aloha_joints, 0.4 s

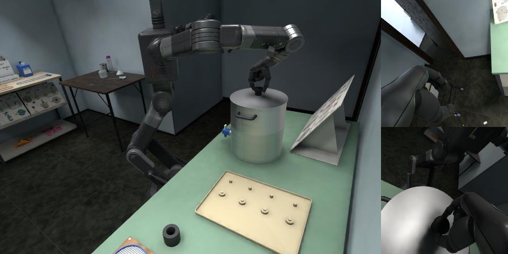R joints 116 55 -124 74 139 -100 -118, 414 -363 310, 0 -1 -100, -68 73 -1, 20, tips 15 23 124, 16 70 125, 7 45 63, -10 43 56, -22 42 51. L joints 69 83 -52 130 73 -79 47, 385 332 339, 0 0 -100, -100 0 0, 26, tips 15 -26 124, 24 -67 125, 6 -67 125, -10 -41 66, -21 -39 60. Torso joints 363. Base. Camera 144 -1261 641, -3 88 -48, 100 -2 -8
[1.200, 1.453, -0.900, 2.269, 1.266, -1.373, 0.812, 0.27, 0.015, -0.026, 0.124, 0.024, -0.067, 0.125, 0.006, -0.067, 0.125, -0.010, -0.041, 0.066, -0.021, -0.039, 0.060, 2.019, 0.960, -2.157, 1.297, 2.428, -1.754, -2.057, 0.21, 0.015, 0.023, 0.124, 0.016, 0.070, 0.125, 0.007, 0.045, 0.063, -0.010, 0.043, 0.056, -0.022, 0.042, 0.051, 0.363, 0.000, 0.000, 0.000]

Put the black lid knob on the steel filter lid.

[1.198, 1.453, -0.901, 2.270, 1.263, -1.372, 0.813, 0.27, 0.015, -0.026, 0.124, 0.024, -0.068, 0.125, 0.006, -0.067, 0.125, -0.010, -0.041, 0.066, -0.021, -0.039, 0.059, 2.090, 1.289, -2.086, 1.603, 2.297, -1.270, -1.187, 0.04, 0.017, 0.035, 0.121, 0.017, 0.058, 0.122, 0.007, 0.045, 0.063, -0.011, 0.043, 0.056, -0.021, 0.042, 0.051, 0.364, 0.000, 0.000, 0.000]
